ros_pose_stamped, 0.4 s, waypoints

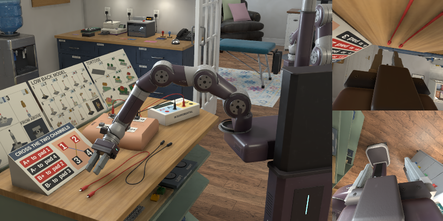R 345 -227 1053, 0 0 -100, 0 -100 0, 94. L 81 758 859, -56 59 -58, -73 -69 0, 30. Base. Camera -1280 808 1600, 91 -23 -35, -24 -97 0
right_pose: {position: {x: 0.3445, y: -0.2275, z: 1.0535}, orientation: {x: 1.000, y: 0.000, z: -0.001, w: 0.000}}
right_gripper: {position: 0.0940}
left_pose: {position: {x: 0.0815, y: 0.7583, z: 0.8593}, orientation: {x: -0.817, y: 0.351, z: 0.419, w: 0.182}}
left_gripper: {position: 0.0299}
base: {forward: 0.0000, left: 0.0000, turn_left: 0.000}

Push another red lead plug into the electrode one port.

right_pose: {position: {x: 0.3443, y: -0.2273, z: 1.0536}, orientation: {x: 1.000, y: 0.000, z: 0.000, w: 0.000}}
left_pose: {position: {x: 0.0454, y: 0.7916, z: 0.8214}, orientation: {x: -0.817, y: 0.351, z: 0.419, w: 0.182}}
base: {forward: 0.0000, left: -0.0001, turn_left: 0.000}
